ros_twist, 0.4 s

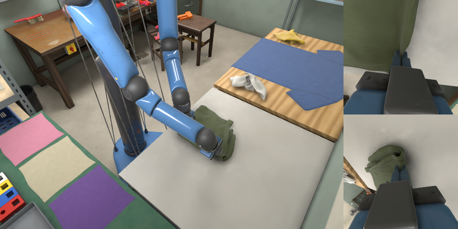R 544 -58 194, 3 45 -89, -5 -89 -46, 6. L 384 -45 194, 18 0 -98, -6 -100 -1, 8. Base. Camera 755 -623 1047, -43 54 -72, 80 60 -3

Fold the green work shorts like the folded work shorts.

right_twist: {linear: {x: 0.000, y: -0.025, z: -0.021}, angular: {x: 0.05, y: 0.00, z: 0.00}}
right_gripper: {position: 0.005}
left_twist: {linear: {x: 0.000, y: -0.024, z: -0.021}, angular: {x: 0.00, y: 0.03, z: 0.00}}
left_gripper: {position: 0.006}
cmd_vel: {linear: {x: 0.000, y: 0.000}, angular: {z: 0.000}}
